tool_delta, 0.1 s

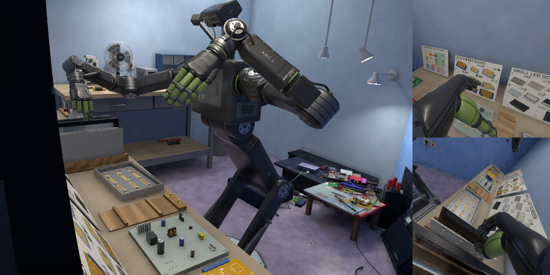R -474 306 1235, -1 100 1, 57 2 -82, 12, tips 15 33 125, 24 60 125, 6 60 125, -10 41 66, -21 39 60. L -70 125 795, -53 84 14, 25 -1 97, 96, tips 15 12 123, 21 -106 124, 4 -106 125, -13 -107 122, -28 -104 102. Base. Camera 513, 1 29 96, 100 -5 0

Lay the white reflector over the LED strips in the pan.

R500501534507499500499t500500500i500499500m500500500r500499500l501500499 L500500500500500500500 B500500500
